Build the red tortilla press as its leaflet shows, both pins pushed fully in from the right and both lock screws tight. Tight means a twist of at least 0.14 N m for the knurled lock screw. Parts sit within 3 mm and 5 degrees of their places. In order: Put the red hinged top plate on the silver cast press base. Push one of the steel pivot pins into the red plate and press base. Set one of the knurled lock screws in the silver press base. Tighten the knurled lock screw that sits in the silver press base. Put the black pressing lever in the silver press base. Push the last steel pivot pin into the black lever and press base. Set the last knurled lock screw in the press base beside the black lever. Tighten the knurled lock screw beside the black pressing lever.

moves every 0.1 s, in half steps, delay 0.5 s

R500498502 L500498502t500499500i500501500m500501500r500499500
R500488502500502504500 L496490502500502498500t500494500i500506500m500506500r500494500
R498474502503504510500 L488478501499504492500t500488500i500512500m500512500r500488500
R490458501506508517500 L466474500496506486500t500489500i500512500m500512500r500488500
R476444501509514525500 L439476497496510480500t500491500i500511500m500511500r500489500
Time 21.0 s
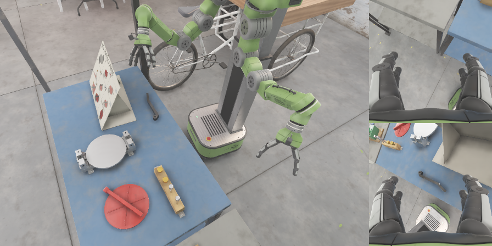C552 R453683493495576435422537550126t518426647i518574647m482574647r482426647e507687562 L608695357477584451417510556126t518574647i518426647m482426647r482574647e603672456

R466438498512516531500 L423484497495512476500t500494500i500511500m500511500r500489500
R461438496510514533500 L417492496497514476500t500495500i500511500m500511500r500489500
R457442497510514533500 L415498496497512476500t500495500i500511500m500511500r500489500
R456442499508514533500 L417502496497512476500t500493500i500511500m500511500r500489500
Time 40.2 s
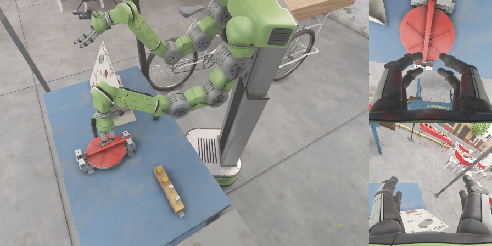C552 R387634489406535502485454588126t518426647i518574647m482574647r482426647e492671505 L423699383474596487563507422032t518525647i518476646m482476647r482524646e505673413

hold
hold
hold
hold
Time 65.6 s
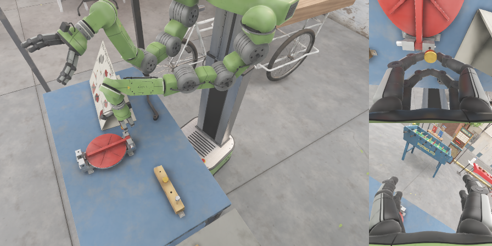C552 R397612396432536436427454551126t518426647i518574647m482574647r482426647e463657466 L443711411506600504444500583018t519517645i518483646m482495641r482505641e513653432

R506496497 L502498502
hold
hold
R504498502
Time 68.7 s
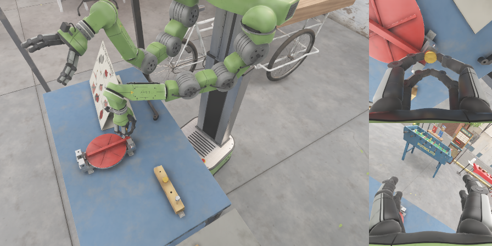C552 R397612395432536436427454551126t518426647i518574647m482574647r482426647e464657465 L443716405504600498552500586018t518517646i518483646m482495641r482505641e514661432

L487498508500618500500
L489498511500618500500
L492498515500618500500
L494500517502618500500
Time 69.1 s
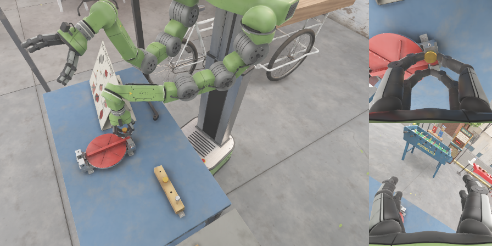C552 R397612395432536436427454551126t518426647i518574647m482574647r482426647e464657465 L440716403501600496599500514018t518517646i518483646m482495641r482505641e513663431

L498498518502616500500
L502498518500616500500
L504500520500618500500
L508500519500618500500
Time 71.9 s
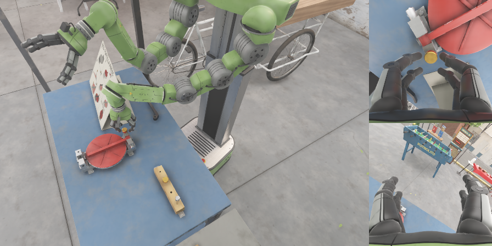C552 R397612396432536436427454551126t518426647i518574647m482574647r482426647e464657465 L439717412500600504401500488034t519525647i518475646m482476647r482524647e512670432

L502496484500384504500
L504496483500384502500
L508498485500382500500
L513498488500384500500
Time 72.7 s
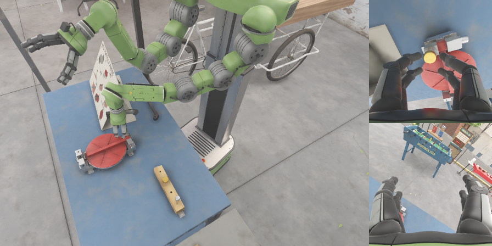C552 R397612396432536436427454551126t518426647i518574647m482574647r482426647e464657465 L436716406494600498530500405034t519525647i518475646m482475647r482525647e512666431

L520498502500382500500
L519500506500384500500
L517498510500384500500
L516498512500384500500
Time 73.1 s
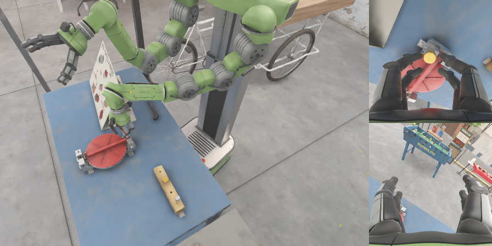C552 R397612396432536436427454551126t518426647i518574647m482574647r482426647e464657465 L438716404498600494593500463034t519525647i518475646m482475647r482525647e513664432

L512498515500384500500
L508498515500384500500
L504496516500382500500
L502498518500382500500t500494500i500505501m500506500r500495500
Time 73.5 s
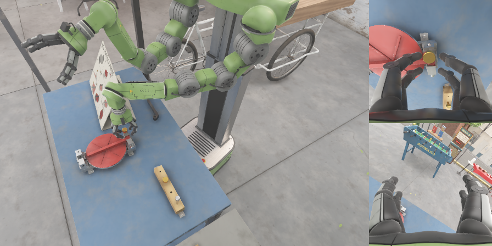C552 R397612396432536436427454551126t518426647i518574647m482574647r482426647e464657465 L442716404503600494587500549034t519525647i518475646m482475647r482525647e514660432

L500498516502384500500t500488500i500510501m500511500r500489500
L497498512500410500500t500494500i500511500m500511500r500489500
L501498506500456500500t500494500i500500499m500505500r500495500
Lt500493498i500510497m500506498r500494498
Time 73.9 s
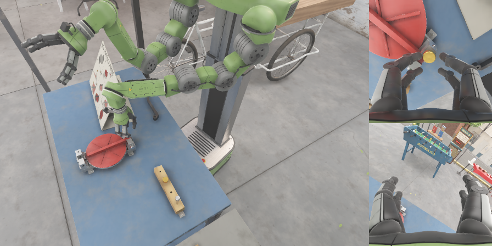C552 R397612396432536436427454551126t518426647i518574647m482574647r482426647e464657465 L444716408507600499517500599034t519525647i518475646m482475647r482525647e514653432

Lt500483493i500525490m500519491r500481491
Lt500475487i500537482m500530483r500470483
Li500535483m500523487r500477487
Lt500479490i500532485m500517491r500484491
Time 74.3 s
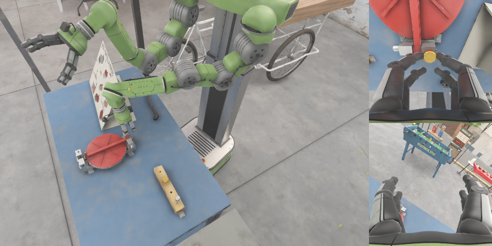C552 R397612396432536436427454551126t518426647i518574647m482574647r482426647e464657465 L443716410506600504446500584022t519518647i518480648m482485647r482515647e513647432

L506498499t500481491i500529487m500514493r500486493
Li500528487m500513493r500487493
Lt499481491
Li500527488r500488494
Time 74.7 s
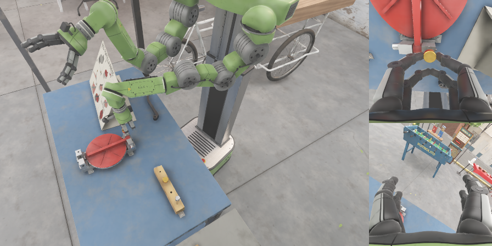C552 R397612396432536436427454551126t518426647i518574647m482574647r482426647e464657465 L443716411506600504445500584019t519515647i518481647m482495642r482505642e513647432

hold
Re498500502 L506498497500506500500m500513493e498510496
L509498493500544500500
L511498487500590500500
L510498483500614500500
L506498483500618500500
L502498484500616500500
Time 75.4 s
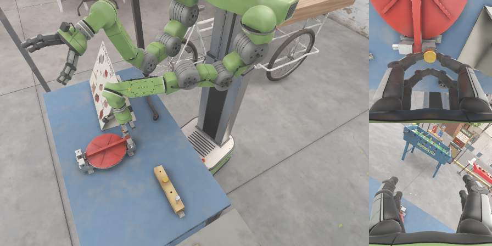C552 R397612396432536436427454551126t518426647i518574647m482574647r482426647e464657465 L443716411506600504445500584019t518516647i518481647m482495643r482506642e513647432

L498498486500616502500
L494498487500618502500
L493498489498618500500
L491498493498618500500i499528487r500487493
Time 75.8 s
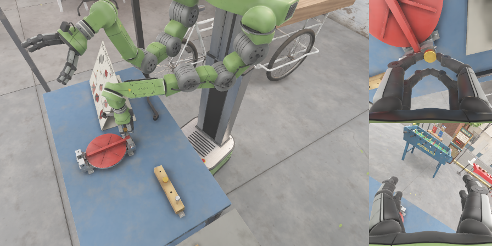C552 R397612396432536436427454551126t518426647i518574647m482574647r482426647e464656465 L444716408507600500499500600019t518516647i518481647m482495643r482506642e514651432

L490498497500618500500
L488498501500618500500i499529487m500514493r500486493
L489498505500618500500
L489498509500618500500
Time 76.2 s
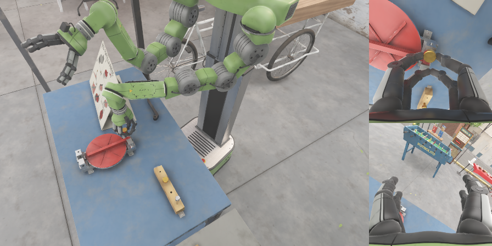C552 R397612396432536436427454551126t518426647i518574647m482574647r482426647e464656465 L443716404504600495577500564019t518516647i518481647m482495643r482506642e514657432

L491498511500618500500
L496498515500618500500
L498498516500618500500t501482491i499530486m500514492
L502498518500618500500i499530486
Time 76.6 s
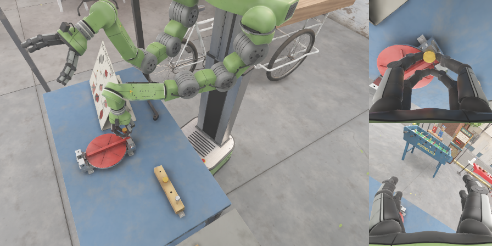C552 R397612396432536436427454551126t518426647i518574647m482574647r482426647e464657465 L439716403499600493598500481019t518515646i518480647m482495643r482506642e514661432

L506498519500618500500t501481491i499530486
L510498519500618500500i499530486m500515492r500485492
L514498516500618500500t500479490i498531485m500516491r500484491
L518498514500618500500i498531485
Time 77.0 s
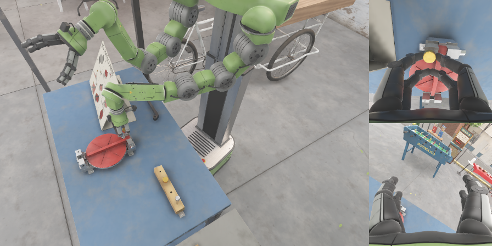C552 R397612396432536436427454551126t518426647i518574647m482574647r482426647e464657465 L436716405494600497547500412019t518515646i518480647m482495643r482506643e513664431

L520498512500618500500i498530485
L521498508500616500500i498530486
L523498503500612500500t500482492i499525489m500513493r500487493
L518498500500574500500t500493498i499510497m500505498r500495498
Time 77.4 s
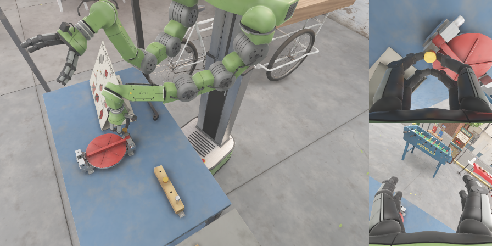C552 R397612396432536436427454551126t518426647i518574647m482574647r482426647e464657465 L435716409493600503461500408019t518516647i518481647m482495642r482506642e513665431

L510498499500528498500t500501500i500499500m500499500r500501500
L506498499m500499500r500501500e494516497
Lt500501499i500498500m500499500r500501500e496518498
Lt500501499i500497500m500498500r500502500
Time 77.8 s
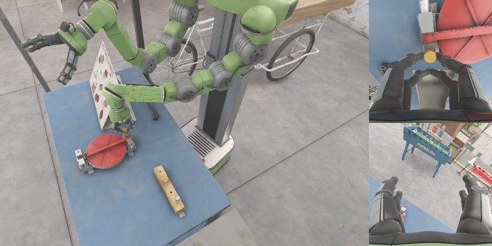C552 R397612396432536436427454551126t518426647i518574647m482574647r482426647e464657465 L438716412497600507404499473019t518516647i518482647m482495642r482505642e513667431

Lt500503500i500495500m500494501r500506501
Lt500506500i500494500m500487502r500513502
Li500497500m500486503r500513503
Lt500502499m500489502r500511502
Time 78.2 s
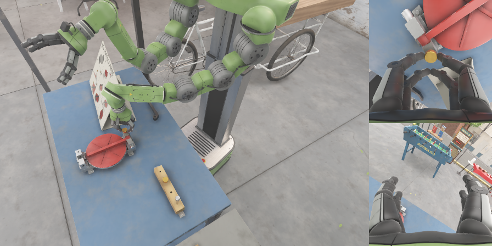C552 R397612396432535436427454551126t518426647i518574647m482574647r482426647e464657465 L440716412501600507400500507023t518519647i518481647m482493643r482507643e512667431

hold
L498498500500472502500t500499500m500497501
L492498499500426502500m500498501r500502501
L490498497500394500500
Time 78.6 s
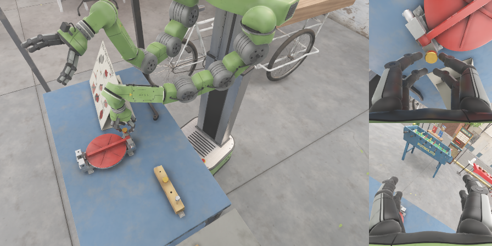C552 R397612396432536436427454551126t518426647i518574647m482574647r482426647e464657465 L440716412501600507400500506033t518524647i518475647m482484645r482516644e512667431

L489498493500384500500m500499500
L491498491500384500500
L495498489500384500500
L496498486500382500500
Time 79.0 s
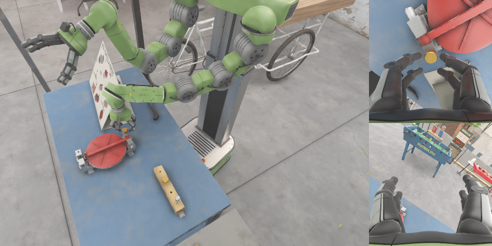C552 R397612396432536436427454551126t518426647i518574647m482574647r482426647e464657465 L439716412499600507401500490034t518525646i518475647m482476646r482524646e512667431

L500498484500382500500
L504498483500384500500
L508498485500384500500e500492500
L511498487500384500500e498496500
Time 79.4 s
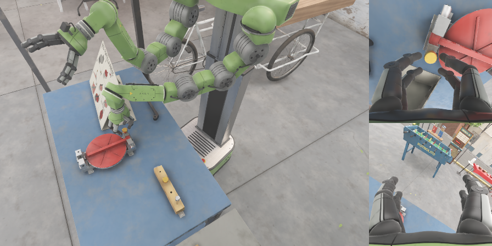C552 R397612396432536436427454551126t518426647i518574647m482574647r482426647e464657465 L436716410494600504444500417034t518525647i518475647m482475647r482525647e513665431

Re500500498 L515498490500382500500e500490500
L517498492500382500500
L520498496500384500500
L520498500500384500500
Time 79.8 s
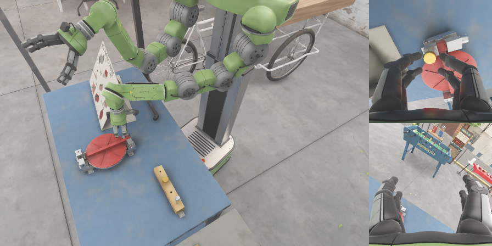C552 R397612396432536436427454551126t518426647i518574647m482574647r482426647e464657465 L436716407493600499518500402034t518525647i518475647m482475647r482525647e513662432

L518496502500382500500
L519498506500382500500
L517498510500384500500e498490498
L516498512500384500500e498502498
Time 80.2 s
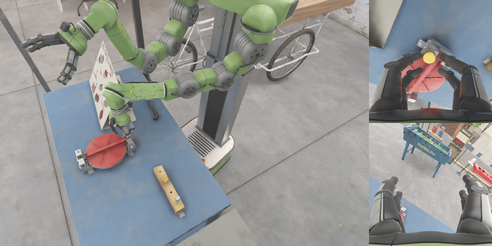C552 R397612396432536436427454551126t518426647i518574647m482574647r482426647e464657465 L439716404497600494593500462034t518525647i518475647m482475647r482525647e514660432

L512498515500382500500e498500496
L508498515500382500500e494496497
L506498517502382500500e496496496
L502498518500384500500t500494500i500506500m500506500r500494500e498498496
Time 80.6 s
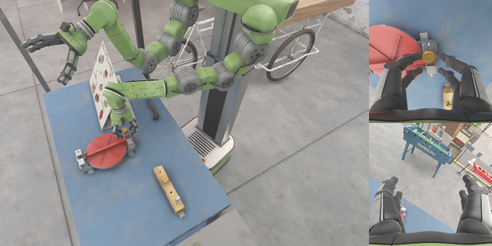C552 R397612396432536436427454551126t518426647i518574647m482574647r482426647e464657465 L442716404503600494588500548034t518525647i518475647m482475647r482525647e514655432

L498498516500382500500t500489500i500512500m500511500r500488500e496496496
L497498512500408500500t500496499i500507498m500506498r500493498e496496496
L499498506500458500500t500489495i500519492m500517493r500483493e496496496
L502500504500490500500t500480490i500532483m500528485r500472485
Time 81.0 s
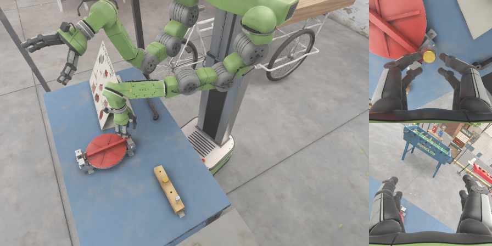C552 R397612396432536436427454551126t518426647i518574647m482574647r482426647e463657465 L444716408507600499518500598034t518525647i518475647m482475647r482525647e514656432

L502498502t500474487i500538478m500532481r500468481
Lt500476487m500522486r500478486
L506496499500526502500t501476488i500537480m500522488r500479488
L507496491500574502500t501482493i500529488m500514495r500487494
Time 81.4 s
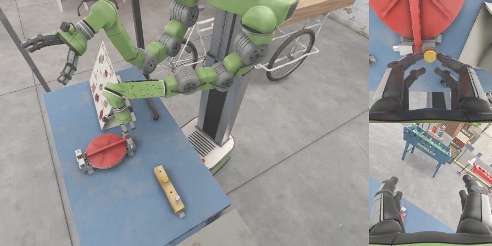C552 R397612396432536436427454551126t518426647i518574647m482574647r482426647e463657465 L443716410506600504447500585022t518518646i518480647m482484646r482516646e514655432

L507496487500606500500t500488496i500522492m500507498r500493498
L504496485498616500500t500485494i500526489m500511495r500489495
L500498486498618502500t500481492i500531486m500515492r500484492
L496498486500620500500t500479490i500534482m500518489r500480489
